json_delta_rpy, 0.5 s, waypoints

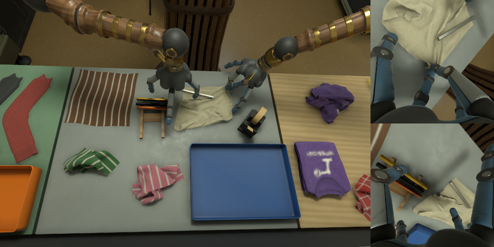R 453 -122 65, 0 0 -100, 12 99 0, 164, tips 0 -92 179, 144 0 159, 1 92 179, -142 0 161. L 391 143 28, 0 -45 -90, 7 -89 44, 0, tips 0 11 182, 116 0 177, -2 -4 181, -115 0 177. Base. Camera 890 -125 800, -37 7 -93, 1 100 7

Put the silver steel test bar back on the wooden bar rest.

{"right": {"position": {"x": -18.9, "y": 84.3, "z": -5.7}, "rotation": {"roll": 0.5, "pitch": -0.4, "yaw": -4.5}, "grip": 0.85, "thumb": {"thumb_x": 0.0, "thumb_y": -0.1, "thumb_z": 0.0}, "index": {"index_x": 2.5, "index_y": 0.0, "index_z": -2.4}, "middle": {"middle_x": 0.0, "middle_y": 0.4, "middle_z": -0.1}, "ring": {"ring_x": -4.4, "ring_y": 0.0, "ring_z": -4.3}}, "left": {"position": {"x": -0.2, "y": 0.2, "z": 0.1}, "rotation": {"roll": -0.1, "pitch": 0.0, "yaw": 0.0}, "thumb": {"thumb_x": 0.0, "thumb_y": -32.2, "thumb_z": -21.2}, "index": {"index_x": -0.4, "index_y": 0.0, "index_z": 0.2}, "middle": {"middle_x": 1.4, "middle_y": 40.5, "middle_z": -28.4}, "ring": {"ring_x": -0.4, "ring_y": 0.0, "ring_z": 0.3}}}
